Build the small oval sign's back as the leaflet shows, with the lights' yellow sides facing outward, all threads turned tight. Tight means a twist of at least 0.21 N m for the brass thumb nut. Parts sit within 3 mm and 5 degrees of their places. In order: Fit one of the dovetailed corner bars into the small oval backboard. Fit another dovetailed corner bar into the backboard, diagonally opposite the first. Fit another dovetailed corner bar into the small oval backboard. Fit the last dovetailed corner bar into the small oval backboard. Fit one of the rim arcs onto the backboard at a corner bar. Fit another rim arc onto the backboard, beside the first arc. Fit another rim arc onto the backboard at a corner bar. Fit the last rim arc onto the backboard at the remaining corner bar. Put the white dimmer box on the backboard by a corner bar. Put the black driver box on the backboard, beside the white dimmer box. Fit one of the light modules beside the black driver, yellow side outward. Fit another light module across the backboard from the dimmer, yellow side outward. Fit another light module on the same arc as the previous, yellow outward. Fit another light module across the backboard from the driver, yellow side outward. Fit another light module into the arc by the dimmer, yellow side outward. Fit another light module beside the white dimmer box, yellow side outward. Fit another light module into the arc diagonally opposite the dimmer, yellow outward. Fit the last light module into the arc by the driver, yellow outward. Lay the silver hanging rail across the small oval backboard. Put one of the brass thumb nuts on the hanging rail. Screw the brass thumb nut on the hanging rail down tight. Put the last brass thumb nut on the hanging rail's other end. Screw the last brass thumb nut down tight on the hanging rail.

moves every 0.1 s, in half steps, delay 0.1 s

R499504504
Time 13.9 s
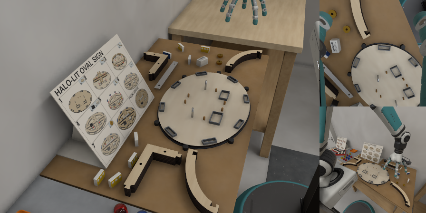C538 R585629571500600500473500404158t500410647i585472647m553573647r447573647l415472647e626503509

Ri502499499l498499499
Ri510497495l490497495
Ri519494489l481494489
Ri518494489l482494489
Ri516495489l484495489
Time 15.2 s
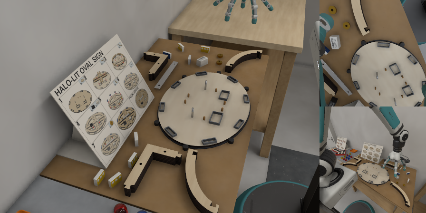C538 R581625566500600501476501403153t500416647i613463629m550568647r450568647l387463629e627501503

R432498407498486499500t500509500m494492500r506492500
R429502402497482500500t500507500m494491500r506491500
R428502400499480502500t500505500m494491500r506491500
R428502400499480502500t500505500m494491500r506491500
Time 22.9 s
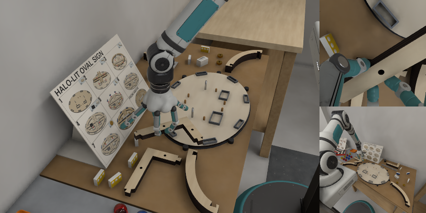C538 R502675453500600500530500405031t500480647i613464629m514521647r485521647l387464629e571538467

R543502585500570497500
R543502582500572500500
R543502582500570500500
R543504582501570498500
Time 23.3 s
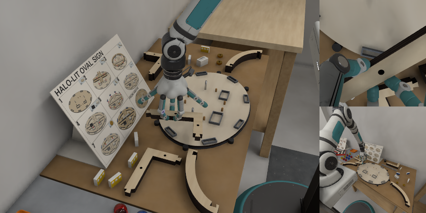C538 R512675470499600500477499403031t500480647i613464629m514521647r485521647l387464629e574532476

R543504582501570498500
R543504582500572500500
R544502583500572500500
R546502585500570497500
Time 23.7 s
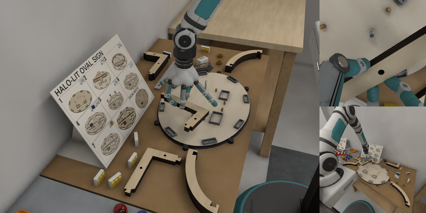C538 R522675488499600500430499428031t500480647i613464629m514521647r485521647l387464629e577529486

R543502585498568499500
R544502586500568500500
R547504589501568498500
R548502592500568500500
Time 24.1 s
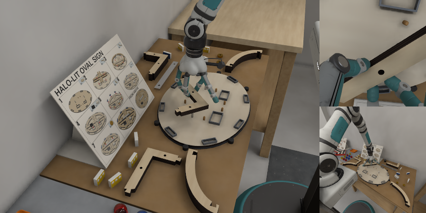C538 R532675506499600500404499472031t500480647i613464629m514521647r485521647l387464629e581526496

R549502593500564500500
R549504593500558500500
R548506592501552498500
R543508582501544498500
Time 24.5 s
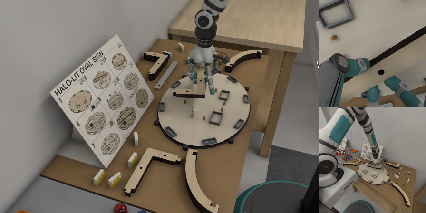C538 R543675525499600500401499517031t500480647i613464629m514521647r485521647l387464629e587525507

R536512568500534500500
R525520551500522500500
R515522534500514500500
R506516518
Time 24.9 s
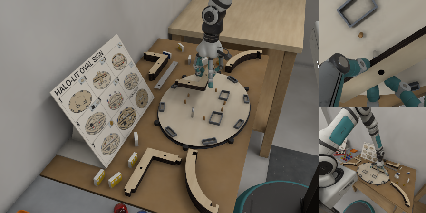C538 R549678536499600500406499535031t500480647i613464629m514521647r485521647l387464629e589527515

R501506508
hold
hold
hold
R497506503
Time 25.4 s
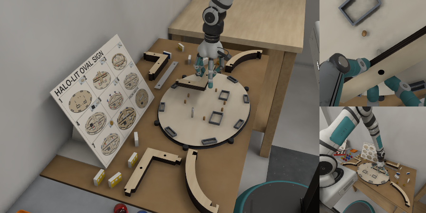C538 R549679537499600501407499536031t500480647i613464629m514521647r485521647l387464629e589527515

R497508503
R497508503499498502500
R499508504
R499510504
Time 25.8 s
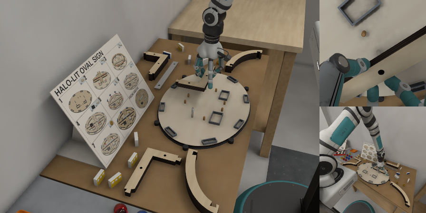C538 R549680537498600500406498535031t500480647i613464629m514521647r485521647l387464629e588528516

R497512503
R497514503
R497514503
R499514504
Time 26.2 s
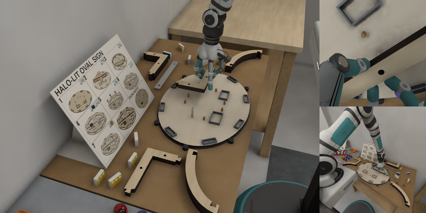C538 R549682537498600500406498535031t500480647i613464629m514521647r485521647l387464629e587530516

R499514504
R497514503
R497514503
R497512503
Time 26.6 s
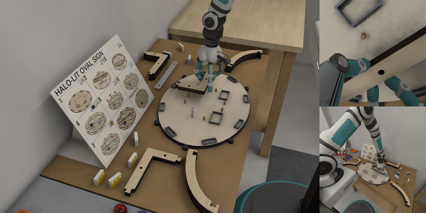C538 R549684537498600500406498535031t500480647i613464629m514521647r485521647l387464629e586532517

R499514504
R500514503
R500514503
R497514503
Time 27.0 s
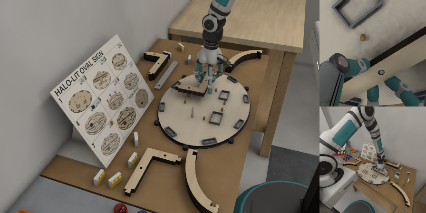C538 R549686537498600500406498535031t500480647i613464629m514521647r485521647l387464629e585533518

R497514503
R499514504
R499514504
R497514503
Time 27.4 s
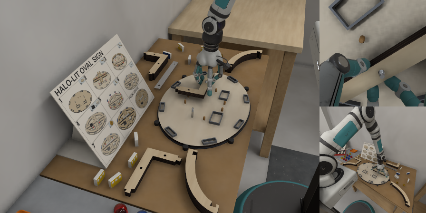C538 R549689537498600500406498535031t500480647i613464629m514521647r485521647l387464629e584535518

R497514503
R499514504
R500514503
R500514503
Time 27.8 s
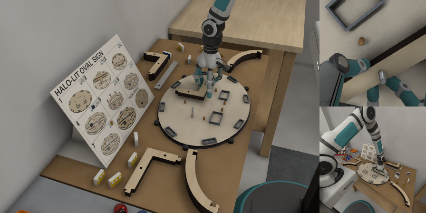C538 R549691537498600500406498535031t500480647i613464629m514521647r485521647l387464629e583537519

R497514503
hold
R499502504t500502500m500498500r501499500
Rt500503499m500497500r501498499
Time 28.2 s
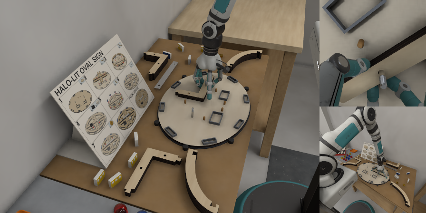C538 R549692537498600500406498535031t500480647i613464629m514521647r485521647l387464629e583537519

Rt500504499m500495499r501496498
Rt500507497m500493498r501494497
Rt500509496m499491497r502493497
Rt500511495m498490496r502491497
Rt500510495m497491496r502492497
R499504502498498499500t500504498m499496498r501497499
Rt500499500m500501500r500501500
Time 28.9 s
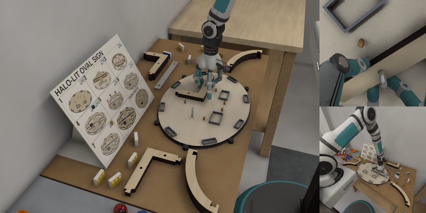C538 R549692537498600500406499534032t500480647i613464629m515521647r485521647l387464629e583537519

Rm501501500
R499504504500500500500t500499500r499501500
R499502504t500499500m502501500r499501500
R497500503t500498500m502502500r498502500
R495482496500496500500t500493500m504504500r496504500
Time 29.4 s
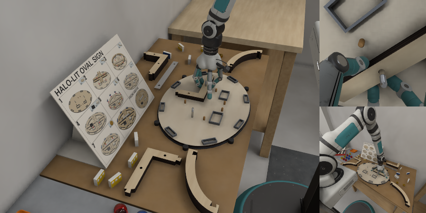C538 R549692537499600500406499534037t500477648i613464629m516524647r484523647l387464629e583537519

R491464489500492500500t500489499m505506499r495506499
R476464463500478500500t500492499m503503499
R458478432500462500500r498502500
R445490410501448498500m499499500
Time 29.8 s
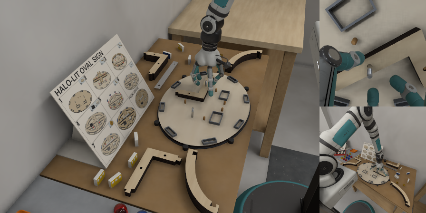C538 R544685528498600500402498518051t500468647i613464629m520528647r480528646l387464629e583531512

R442498405501438498500r501498500
R444502406500432500500
R447504409498430499500
R447504412498426499500m500499500
